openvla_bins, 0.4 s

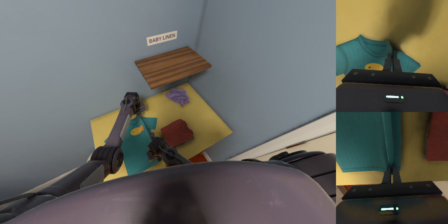R -59 273 678, -4 57 82, 89 -36 30, 5. L -213 32 838, 0 56 83, 89 -38 25, 4. Base. Camera 766, 0 -55 -83

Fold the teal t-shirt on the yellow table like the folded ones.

117 119 104 122 120 133 16 117 119 105 125 125 130 0 128 128 128
